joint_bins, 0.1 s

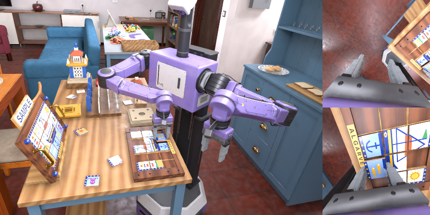R joints 81 4 82 116 -69 -104 -92, 257 81 45, 0 0 -100, 84 -54 0, 55. L joints 123 104 73 128 -35 -137 -105, 339 420 192, 0 0 -100, -4 -100 0, 67. Torso joints 716. Base. Camera 979 725 733, -65 -59 -48, -70 71 6

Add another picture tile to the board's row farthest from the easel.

127 128 127 128 126 129 127 122 128 128 128 128 128 128 128 182 128 128 128 128
